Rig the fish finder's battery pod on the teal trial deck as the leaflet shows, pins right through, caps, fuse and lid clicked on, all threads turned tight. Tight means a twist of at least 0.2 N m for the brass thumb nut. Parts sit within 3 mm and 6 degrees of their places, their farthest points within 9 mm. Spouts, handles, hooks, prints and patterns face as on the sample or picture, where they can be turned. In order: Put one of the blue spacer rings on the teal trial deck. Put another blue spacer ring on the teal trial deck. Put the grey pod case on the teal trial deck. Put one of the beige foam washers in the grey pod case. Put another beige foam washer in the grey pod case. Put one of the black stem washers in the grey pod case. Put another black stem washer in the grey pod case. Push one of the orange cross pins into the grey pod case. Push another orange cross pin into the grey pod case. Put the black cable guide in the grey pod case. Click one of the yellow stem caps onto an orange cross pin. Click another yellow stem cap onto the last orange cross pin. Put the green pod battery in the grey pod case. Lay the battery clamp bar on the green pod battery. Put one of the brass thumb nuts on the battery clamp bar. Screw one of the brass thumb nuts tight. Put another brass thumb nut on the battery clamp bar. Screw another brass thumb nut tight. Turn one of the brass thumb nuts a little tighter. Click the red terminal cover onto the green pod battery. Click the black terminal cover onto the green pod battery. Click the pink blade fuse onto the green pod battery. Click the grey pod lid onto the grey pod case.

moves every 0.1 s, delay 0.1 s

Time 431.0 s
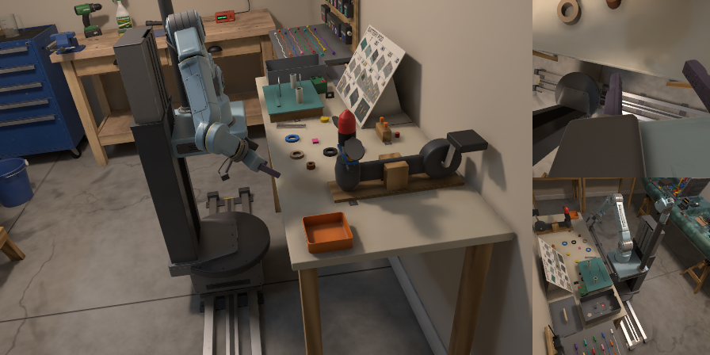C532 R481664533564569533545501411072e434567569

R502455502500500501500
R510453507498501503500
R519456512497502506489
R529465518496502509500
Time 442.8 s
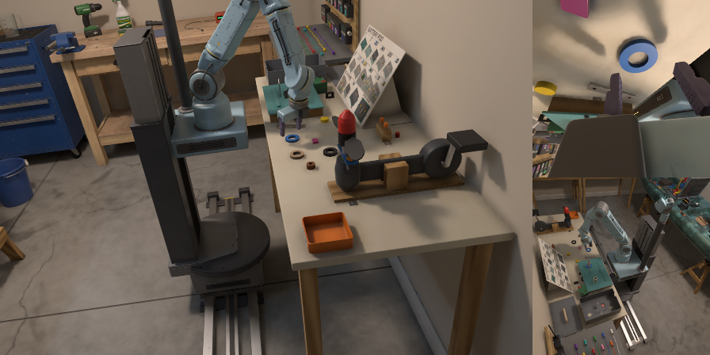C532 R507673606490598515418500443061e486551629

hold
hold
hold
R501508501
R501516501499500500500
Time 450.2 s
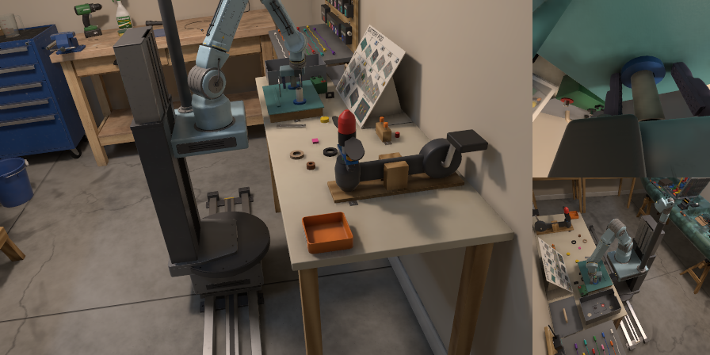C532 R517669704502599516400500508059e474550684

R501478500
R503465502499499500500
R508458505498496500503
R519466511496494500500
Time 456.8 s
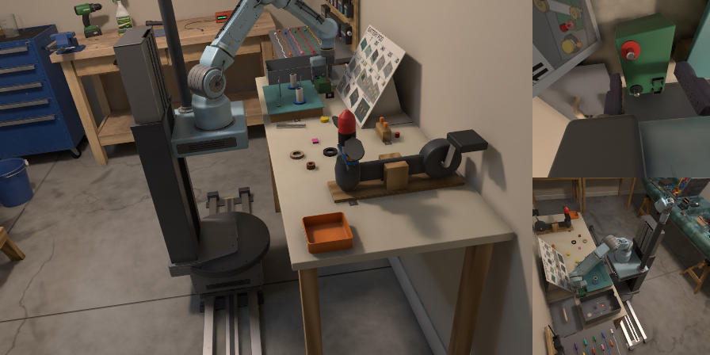C532 R551667719501600499401500484062e487569700

R486470521500486500460
R480473531500478500460
R475480539499471500460
R473486542499468500466
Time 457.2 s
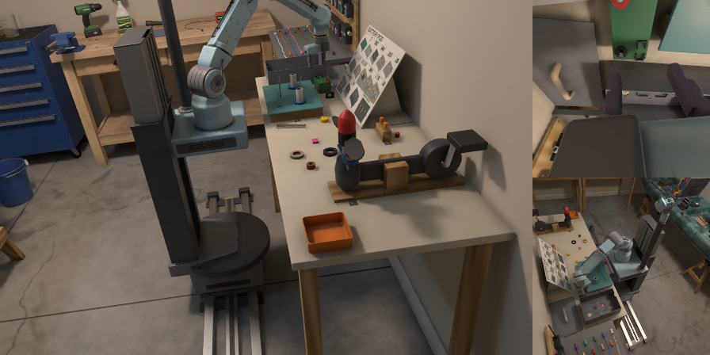C532 R544655730501600500409500458048e480563700

R473489542500468500500
R472490543500468500500
R472491544500468500500
R472491543500468500500
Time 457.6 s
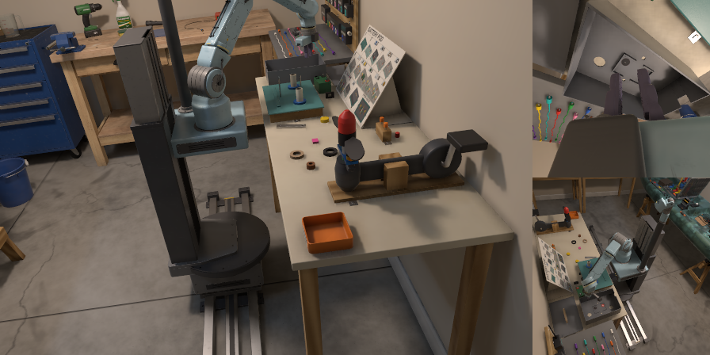C532 R532650749501600499440500420020e475562703

R473492542500468500500
R471493544500468500500
R472496543500469500500
R475503538500475500500
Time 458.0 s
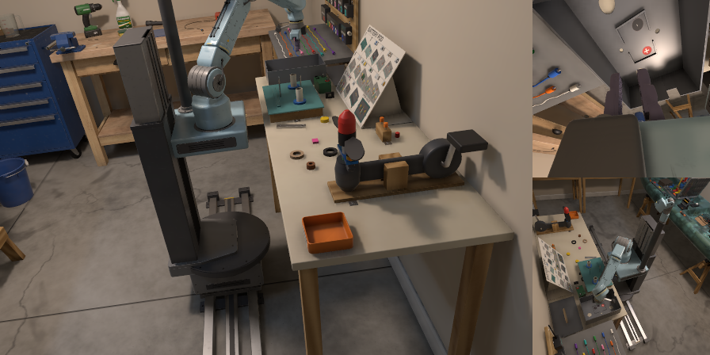C532 R520646768501600499485499401020e471565709

R480510531500484500500
R488515519500492500500
R495516508500497501500
R499510502
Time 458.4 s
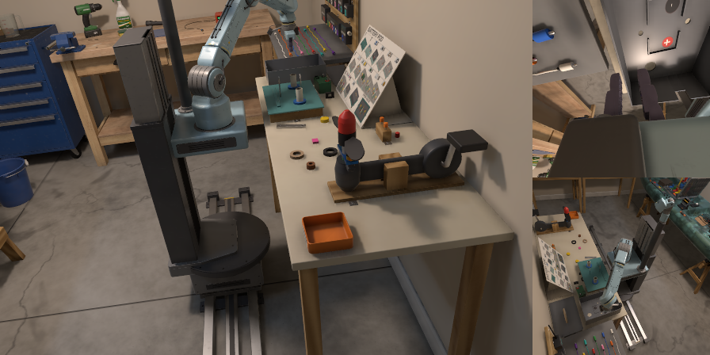C532 R513651780501600499507499400020e470571716

hold
hold
hold
R502506502
R503513503501499499500
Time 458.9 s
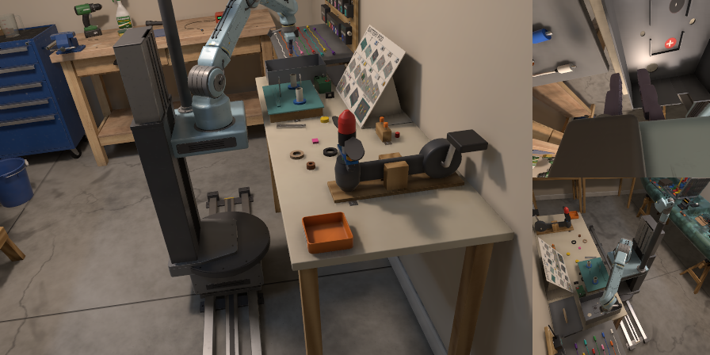C532 R513653780500600499507499400020e471573717

R502522503
R500526501
R500530500
R500528500
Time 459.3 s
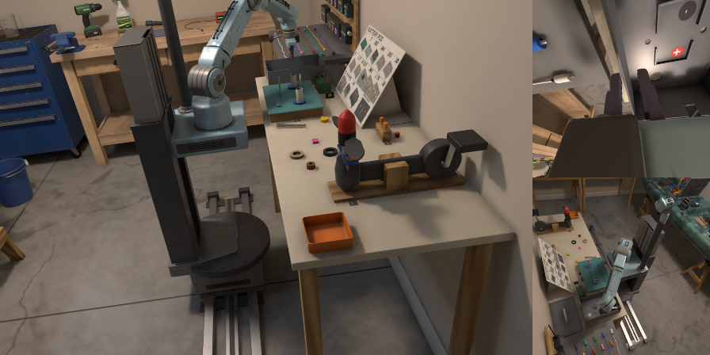C532 R513661781501600500508500400020e472576719

R500522500
R500515500
R500507500
hold
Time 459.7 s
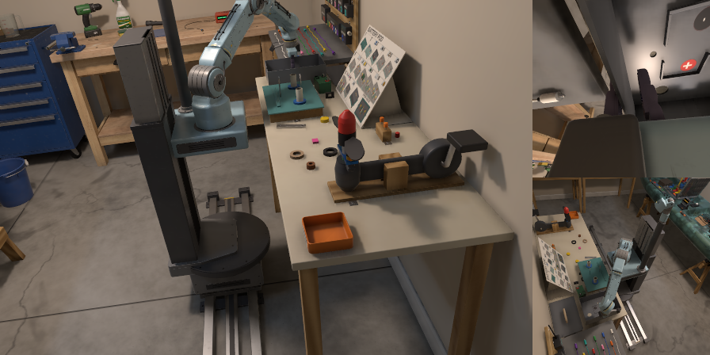C532 R513671781501600500508500400020e473580721

hold
R500499500500500500480
hold
R500500500
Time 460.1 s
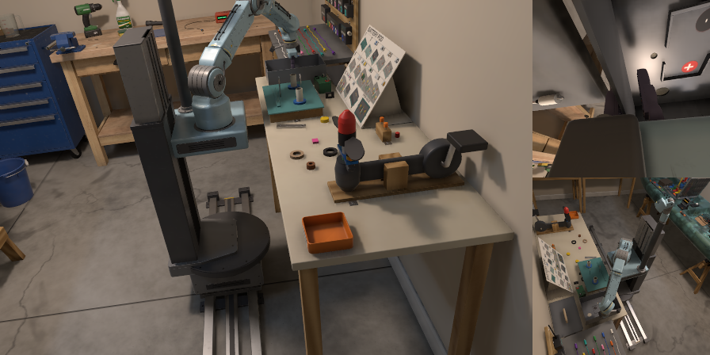C532 R514672781501600500508500400016e474580722

hold
hold
hold
hold
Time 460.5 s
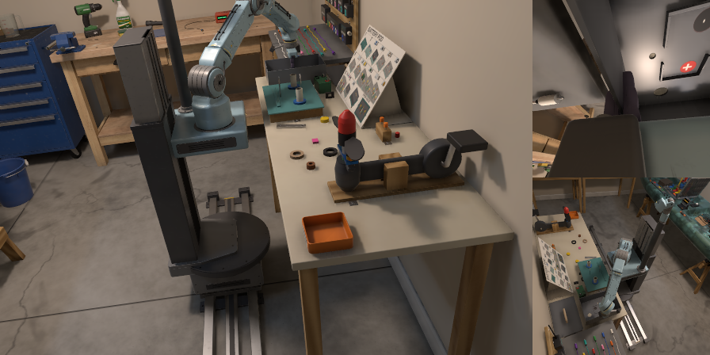C532 R514672781501600500508500400002e473580722

hold
R500491500
R500480500
R500467498499501500500
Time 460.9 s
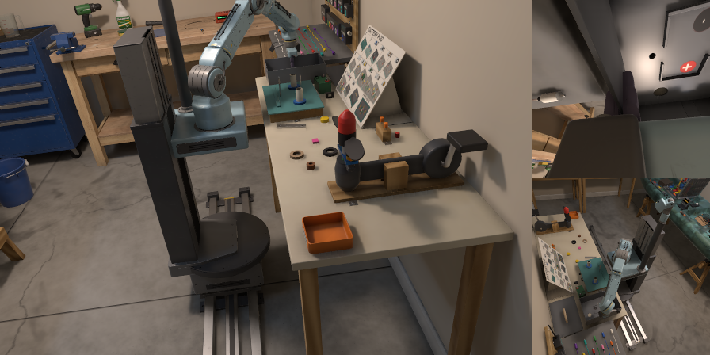C532 R514669781501600501508501400002e473580721

R500459495498502500500
R502456485499507500500
R505459474500512500500
R507466464499517500500
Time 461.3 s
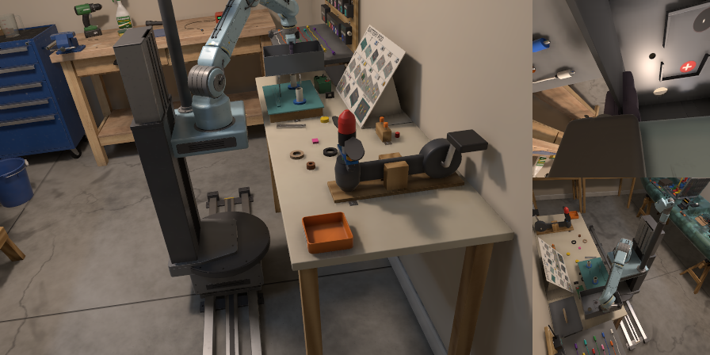C532 R514652777501600500500500400002e470571716

R508472458499521500500
R508478454499523500500
R509481451499523500500
R508484452499522501500
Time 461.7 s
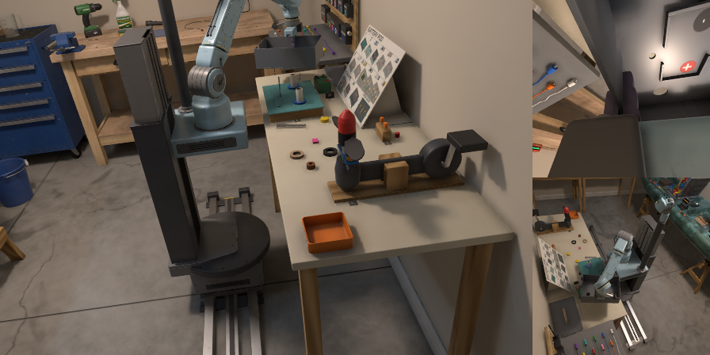C532 R517641758501600501468501405002e466557704

R509485452499522501500
R509485451499523501500
R508485452499523500500
R508485451499523501500
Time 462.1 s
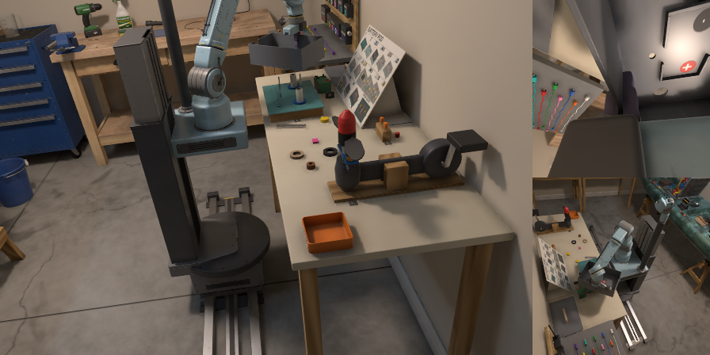C532 R521634736501600501437501423002e463548692

R508485451499522501500
R509485452499522501500
R508485452499522501500
R509487451499523501500
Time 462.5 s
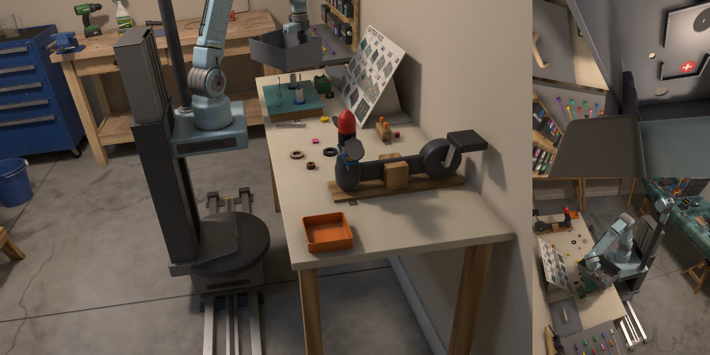C532 R524628715501600500414501449002e459542681

R508490452499522501500
R508495452499521501500
R508502453500519501500
R507514463500514501500
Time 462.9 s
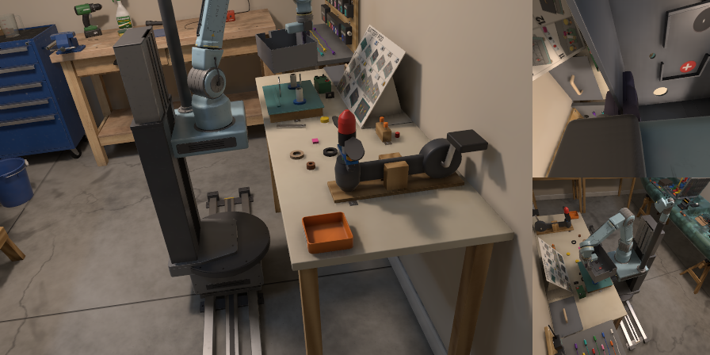C532 R527625693501600500402501481002e456538672

R504523476499508501500
R502524488499503501500
R500519496
R499510500500500501500
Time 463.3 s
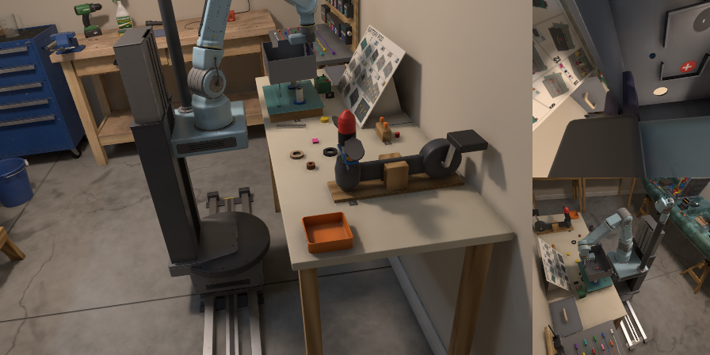C532 R529634684501600500400501491002e460539671

hold
R500499500
hold
R500500500500500502500
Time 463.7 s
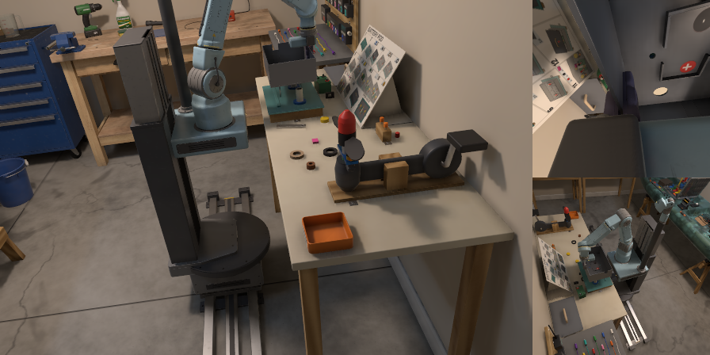C532 R529636684501600500400501491002e461540672

R499504499
R499508499499500502500
R499510500
R500510500
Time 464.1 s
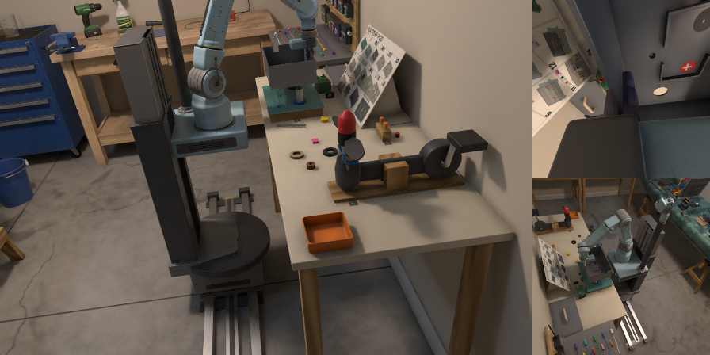C532 R529638684500600499400500491002e462540673

R500512500
R500513500
R499508500
hold
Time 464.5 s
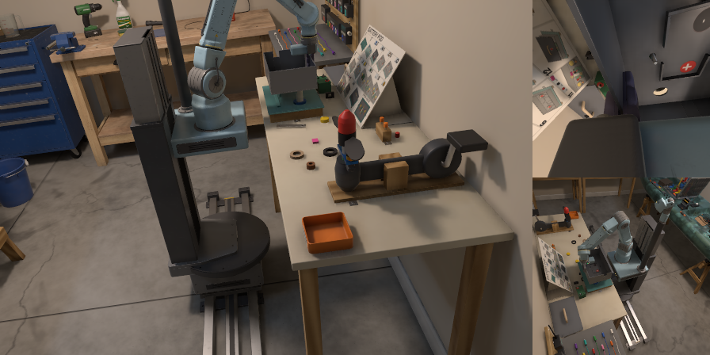C532 R529644684500600499400500491002e465542675

R499499500
hold
R500500500
R500503500
R500506500499501501500
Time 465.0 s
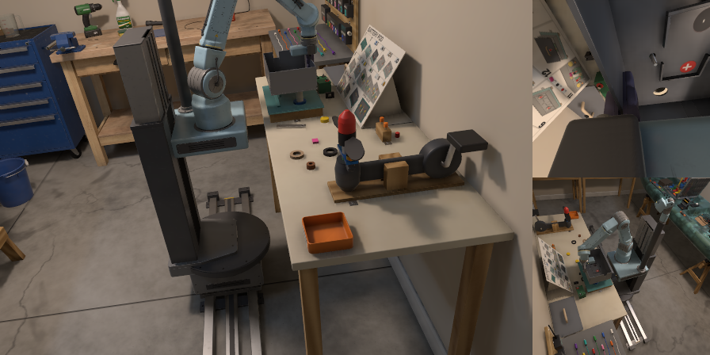C532 R529644684500600499400500491002e465542675

R499507499
R499507500500500501500
R500512500
R500517500
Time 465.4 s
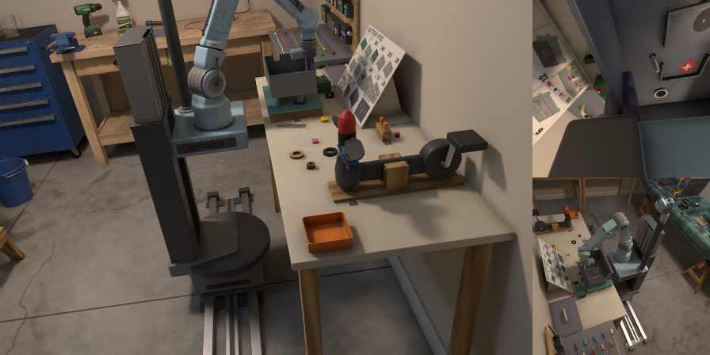C532 R529648683500600498400500492002e467543676

R500519500
R499518500
R499514500
R499509500
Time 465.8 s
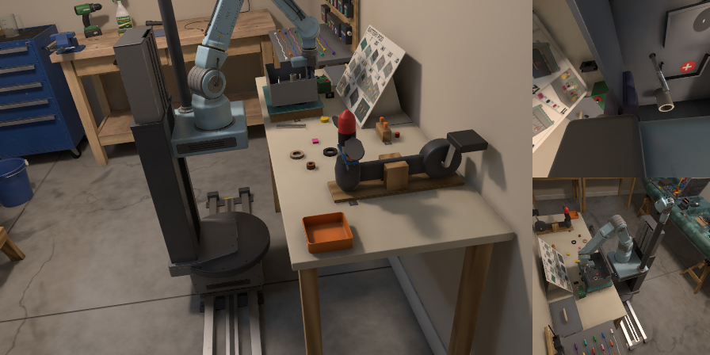C532 R529657683500600498400500492002e471546679

hold
R500501499
hold
hold
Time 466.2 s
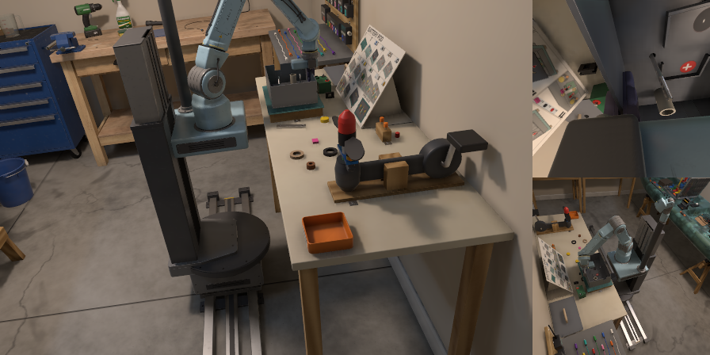C532 R529658683499600498400499492002e473547679

hold
hold
R500501500500500499514
hold
hold
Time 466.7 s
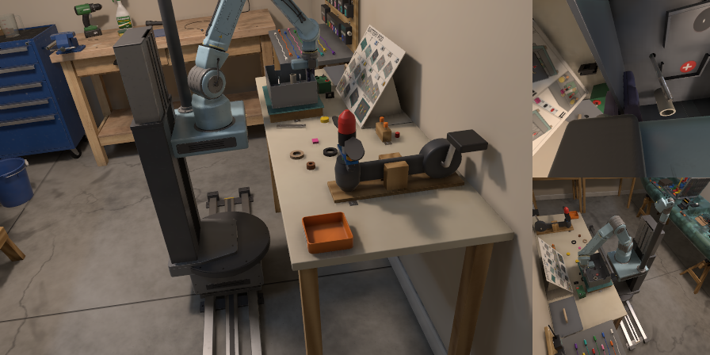C532 R529658683500600499400500492008e473547679

hold
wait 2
R501500501
R502499501
R502493500
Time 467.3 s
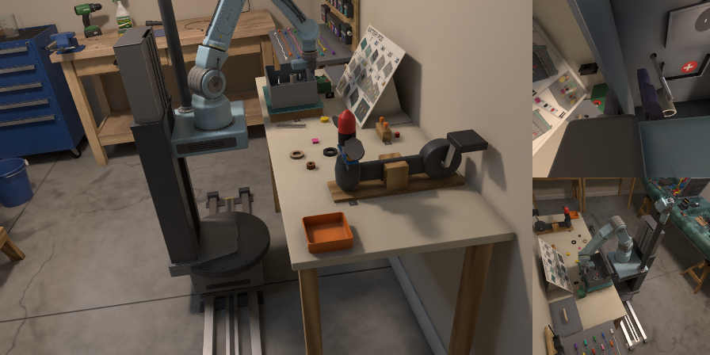C532 R529658683500600498400500492020e473547680

R501485500
R500477500
R500473500
R500471500
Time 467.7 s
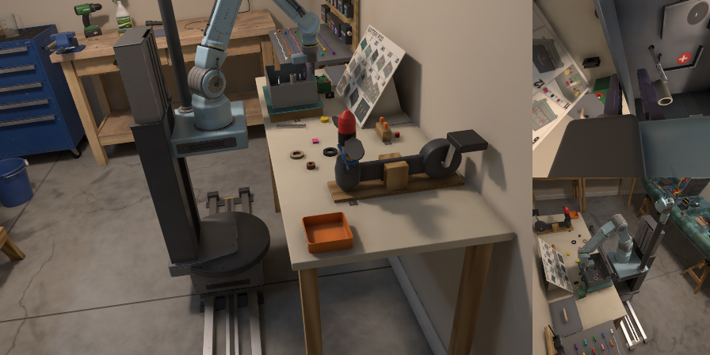C532 R529651683500600498400500492020e470545678

R500471500
R500476500
R500483500
R501491500
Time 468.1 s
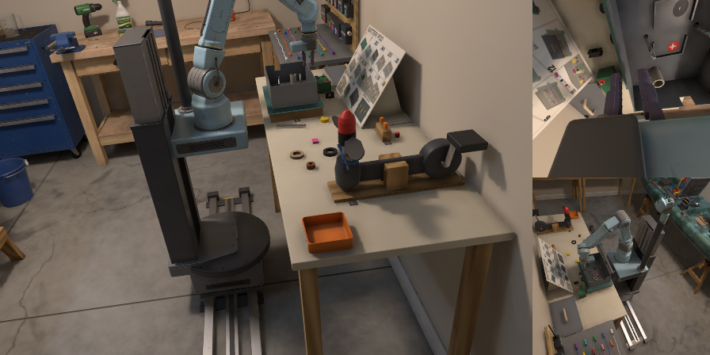C532 R529639684500600499400500492020e464541674

hold
hold
hold
B500498500
B500492500
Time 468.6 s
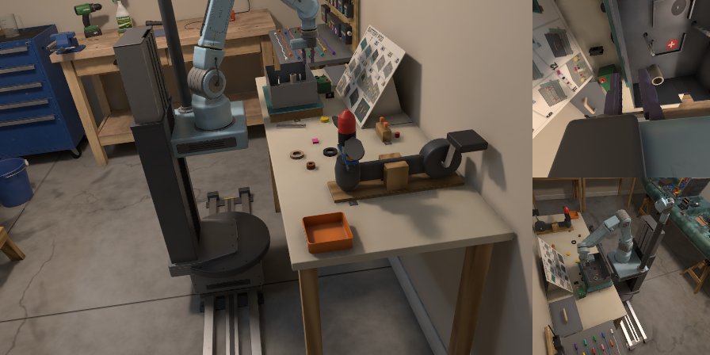C532 R530638683500600498400500492020e463541673

B500483500
B501473500
B501464500
B500456500
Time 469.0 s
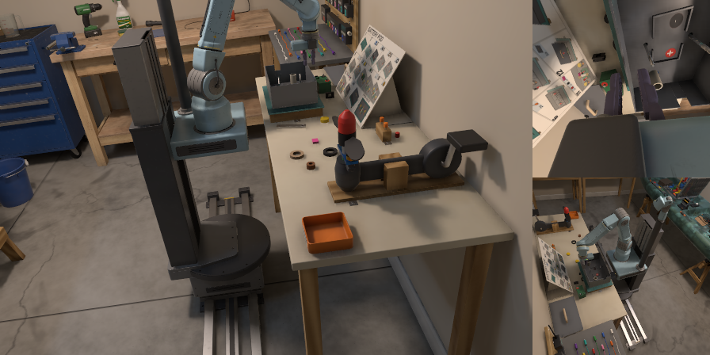C532 R530638677500600498400500492020e463541667

B500450500
B500444500
B500440500
B500437500
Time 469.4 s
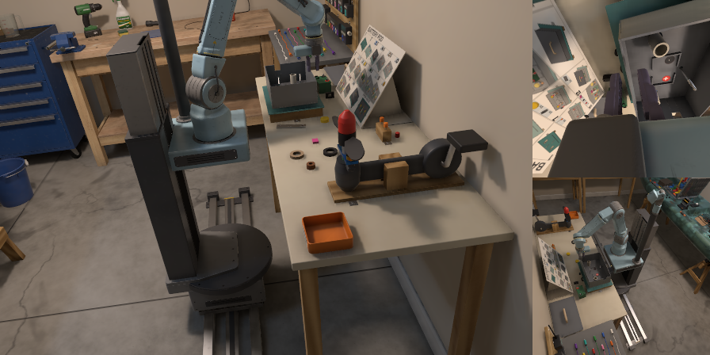C532 R532638655500600498400500492020e465541645

B500434500
B501434500
B501436500
B500438500
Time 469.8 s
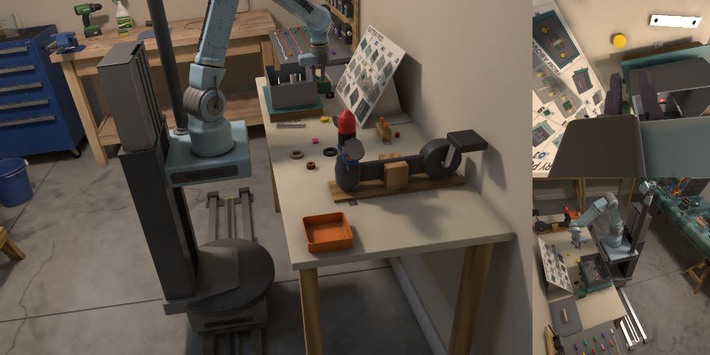C532 R535638626500600499400500492020e468541616

B500440500
B500445499
B500451499
B500459500
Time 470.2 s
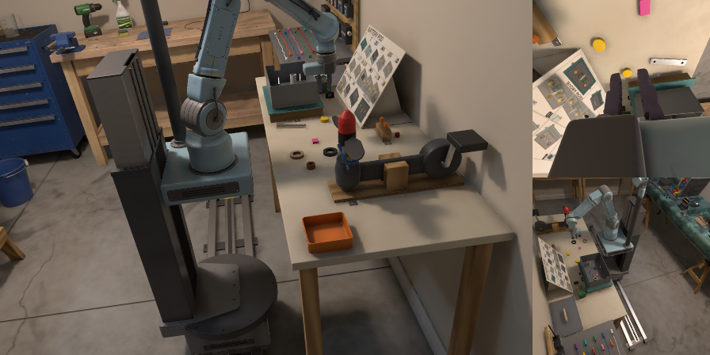C532 R537638600500600499400500492020e470541590

B500466501
B500475500
B500484500
B500493500
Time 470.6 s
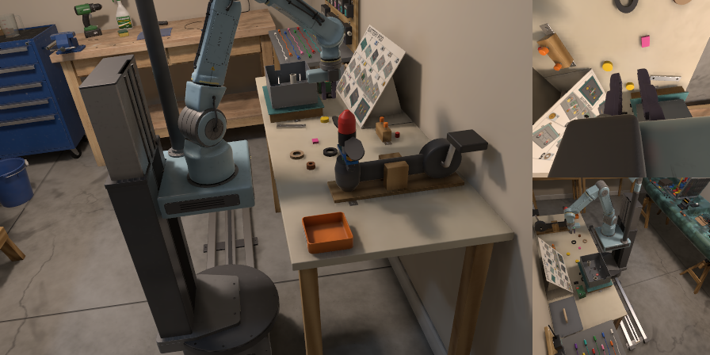C532 R539638584500600499400500492020e472541574

hold
hold
hold
hold
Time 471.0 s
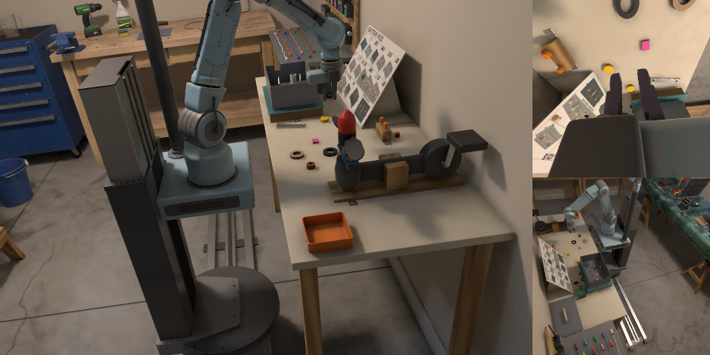C532 R539638583500600498400500492020e472541573

hold
R494503506500499500500
R487507512499497500509
R480510519495491499500
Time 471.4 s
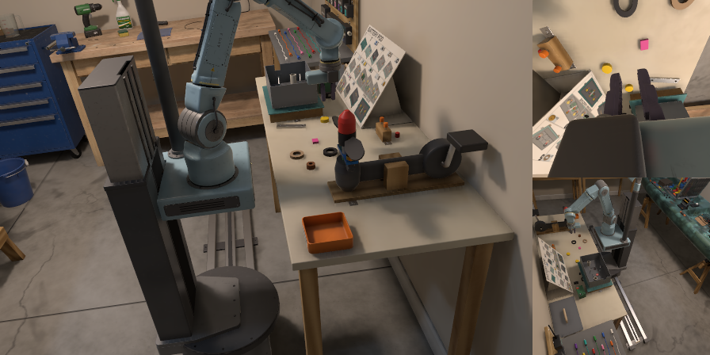C532 R537639584500600498400500491020e471541573

R475513525492484498500
R471515529490479497500
R469517530489475496500
R469517531488473495500
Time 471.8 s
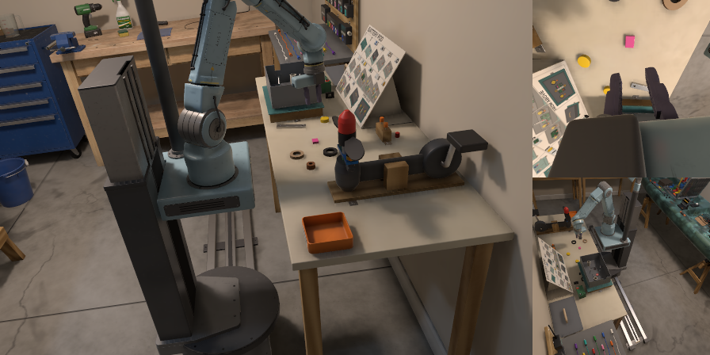C532 R526645596506599486406501465029e466541579

R470516531489473494500
R469516532490473492500
R470516532491474491500
R471516533491473490500
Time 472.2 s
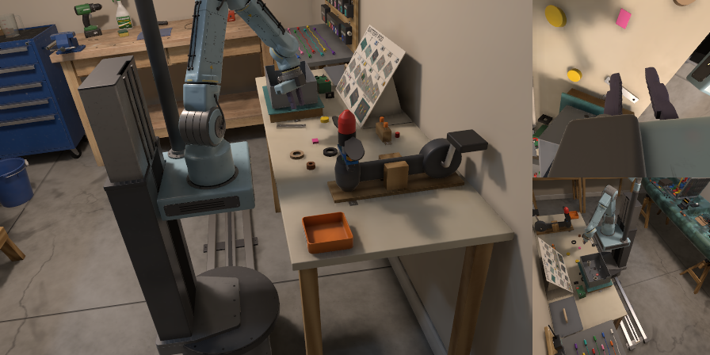C532 R512652610524594476429500430029e457543589

R472516532493473490500
R471518532494473489500
R473520531495475488500
R476524529497479490500
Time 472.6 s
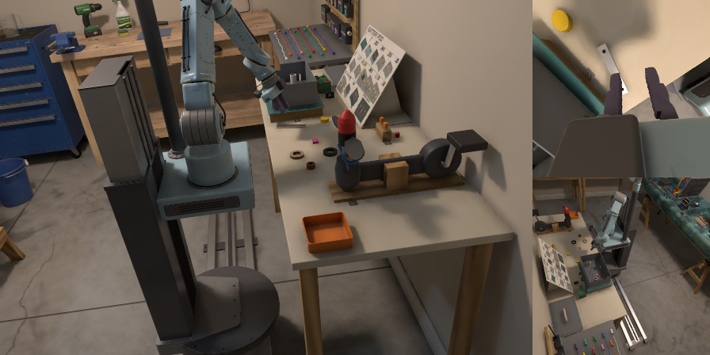C532 R500660624548586481463500407029e442548602

R481526523498485493500
R489523512499492497500
R495518505500497499500
R500510500
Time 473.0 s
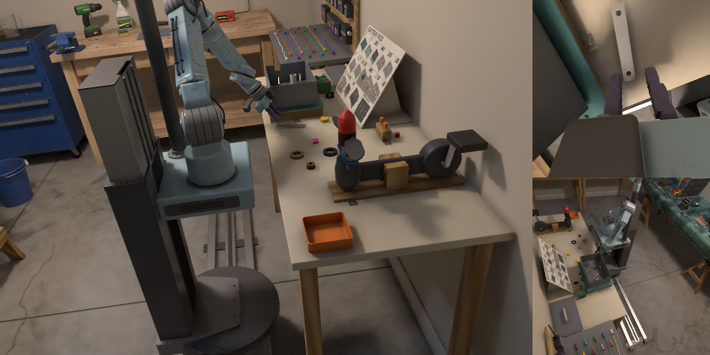C532 R493670633558581489482500402029e426559616

hold
hold
hold
R500496502
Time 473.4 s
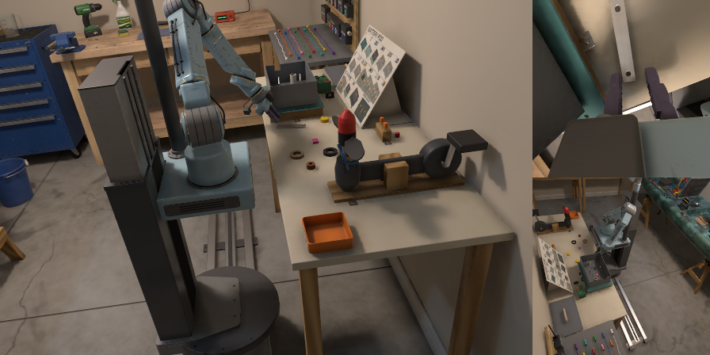C532 R493672633558581489482500402029e424562618

R500493503
R500498502
R500505501
R500505501
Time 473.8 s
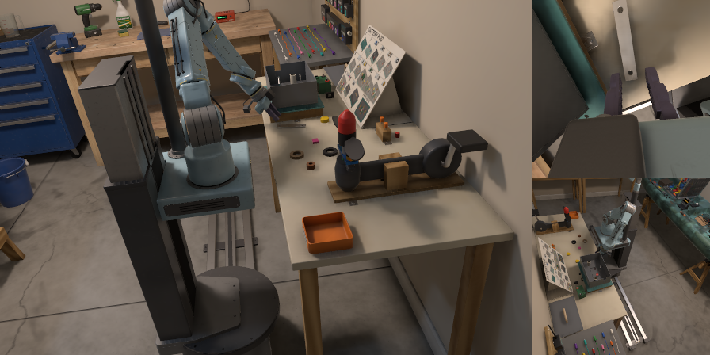C532 R493671634558581489482500402029e425560617

hold
R500500500
hold
R500502500
R500509500501499499500
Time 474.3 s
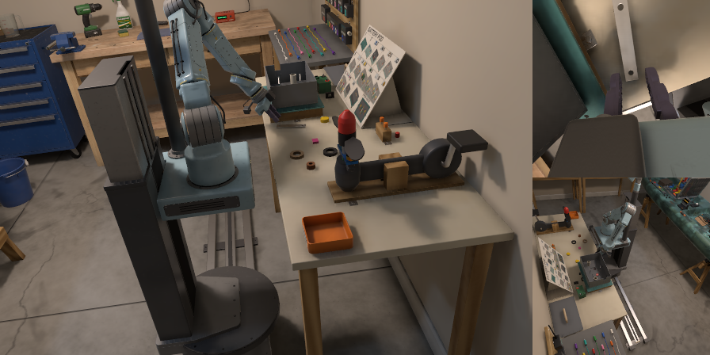C532 R493672634558581489482500402029e425561618

R500515500
R500517500
R501515500
R500508500
